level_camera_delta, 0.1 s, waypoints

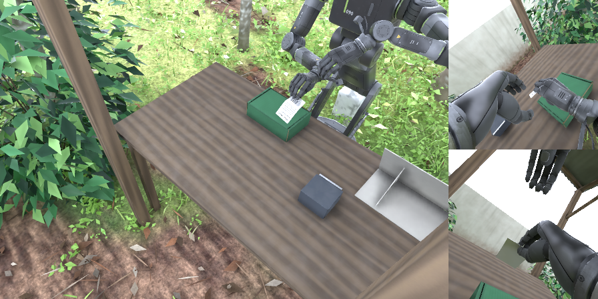R 299 880 1003, -58 51 -63, -34 -86 -37, 0, tips 15 42 124, 20 54 125, 4 52 125, -13 50 121, -28 50 109. L 396 755 1012, -24 97 6, 93 21 32, 51, tips 15 -14 124, 21 -80 125, 4 -80 125, -12 -81 122, -27 -83 109. Base. Camera 1898, -1 77 64, 100 1 0

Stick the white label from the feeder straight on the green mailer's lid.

R491507527500501500500t499506498i501497499m501497499r500501500l500500500 L487524505500500500492t500492500i500504500m500502500r499506500l500506500 B500500500
